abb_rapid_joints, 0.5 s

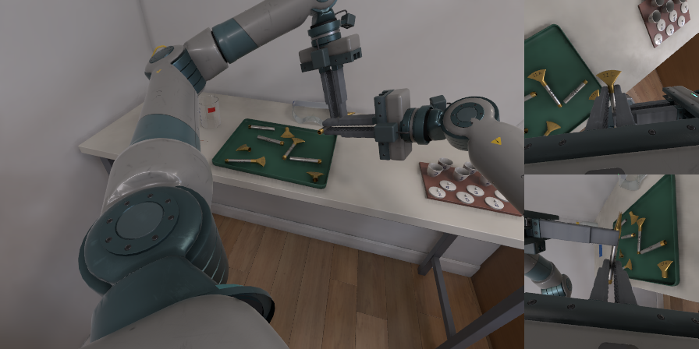R joints 81 -19 -74 63 -65 46 46, 479 474 161, -32 87 -38, 12 -36 -93, 10. L joints 96 78 -72 95 111 -99 43, 527 502 166, 13 -35 -93, 32 -87 38, 12. Torso joints 586. Camera 94 79 469, 35 67 -65, 89 -46 0
T_ROB_R: MoveAbsJ [81.0,-18.7,-74.2,63.1,-64.6,46.0,45.7], vmax, fine, tool0;
T_ROB_R: g_MoveTo 9.6;
T_ROB_L: MoveAbsJ [95.6,78.4,-71.7,95.4,110.8,-98.7,43.1], vmax, fine, tool0;
T_ROB_L: g_MoveTo 11.8;
Set_torso [585.6];

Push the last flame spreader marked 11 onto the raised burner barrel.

T_ROB_R: MoveAbsJ [80.8,-18.8,-74.0,62.5,-64.5,46.1,44.9], vmax, fine, tool0;
T_ROB_R: g_MoveTo 0.0;
T_ROB_L: MoveAbsJ [95.5,78.4,-71.7,95.5,111.0,-98.7,43.1], vmax, fine, tool0;
T_ROB_L: g_MoveTo 0.0;
